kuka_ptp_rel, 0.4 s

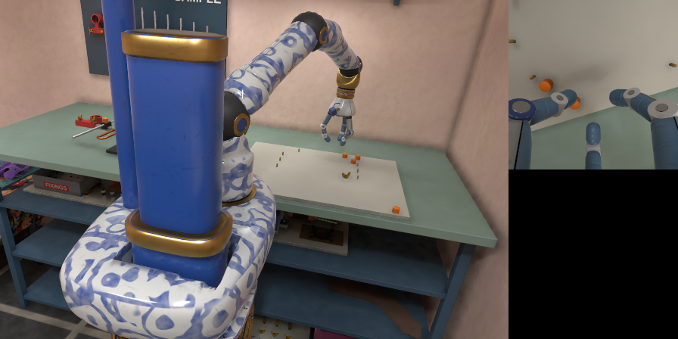R joints 27 54 5 62 -4 66 -63, 600 -244 81, -2 2 -100, 76 65 0, 43, tips 0 -30 146, 26 15 146, -26 15 146. Torso joints 532. Base. Camera -657 -234 500, 89 20 -41, 24 -97 6

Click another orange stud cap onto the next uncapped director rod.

PTP_REL {A1 1.91, A2 6.12, A3 -0.43, A4 -10.56, A5 -0.14, A6 4.17, A7 -2.10}
GRIP(43.6)
